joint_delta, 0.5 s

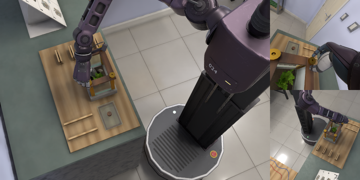R joints 59 82 -95 94 124 -28 -64, 399 -363 1040, 0 0 -100, 70 71 0, 16, tips 7 18 105, 18 57 106, 5 37 59, -8 34 53, -18 34 48. Torso joints 901. Base. Camera 592 127 2066, -28 -31 -91, -77 64 2

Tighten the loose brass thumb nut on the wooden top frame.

R500500500499501500499484t499515500i503483497m500500500l500500500 B500500500
